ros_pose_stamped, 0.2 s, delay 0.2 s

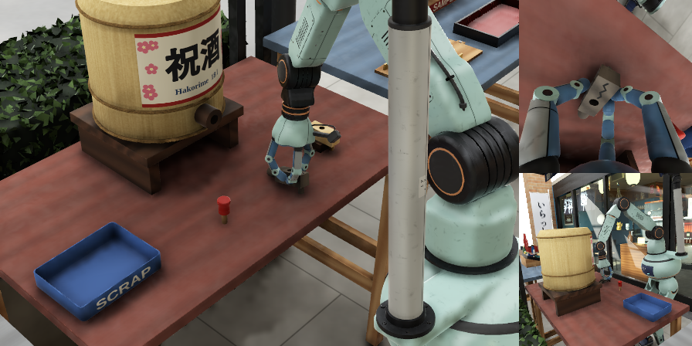R 435 -18 34, -9 15 -99, -9 98 15, 25, tips 0 -34 147, 9 11 141, -9 11 141. Base. Camera -586 887 1048, 63 -50 -59, -63 -78 0
pose: {position: {x: 0.4353, y: -0.0176, z: 0.0341}, orientation: {x: 0.051, y: -0.995, z: -0.075, w: 0.040}}
gripper: {position: 0.0255}
thumb: {thumb_x: 0.0000, thumb_y: -0.0343, thumb_z: 0.1467}
index: {index_x: 0.0088, index_y: 0.0109, index_z: 0.1414}
middle: {middle_x: -0.0086, middle_y: 0.0110, middle_z: 0.1414}
base: {forward: 0.0000, left: 0.0000, turn_left: 0.000}

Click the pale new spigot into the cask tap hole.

pose: {position: {x: 0.4346, y: -0.0174, z: 0.0552}, orientation: {x: 0.051, y: -0.995, z: -0.075, w: 0.040}}
gripper: {position: 0.1009}
thumb: {thumb_x: 0.0000, thumb_y: -0.0586, thumb_z: 0.1460}
index: {index_x: 0.0493, index_y: 0.0291, index_z: 0.1468}
middle: {middle_x: -0.0498, middle_y: 0.0291, middle_z: 0.1467}
base: {forward: -0.0001, left: 0.0000, turn_left: 0.000}
